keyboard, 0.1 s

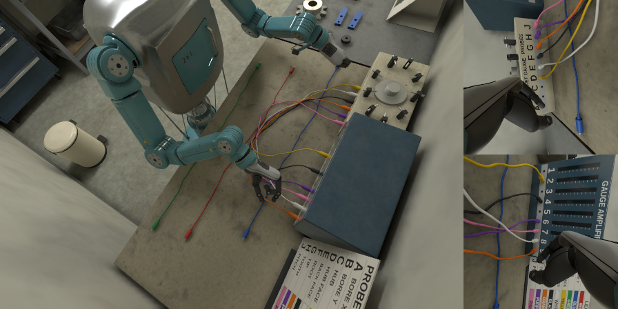R 16 728 147, -3 69 -72, 100 0 -4, 10, tips 15 29 124, 16 65 125, 6 43 74. L 334 740 671, 63 69 35, -49 0 87, 10, tips 15 -29 124, 15 -65 125, 7 -43 74. Base. Camera 821, -12 92 38, 99 13 0

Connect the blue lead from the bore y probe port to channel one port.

R> a11 f4 s13 e4 x1 L> d1 f4 w6 q4 x1
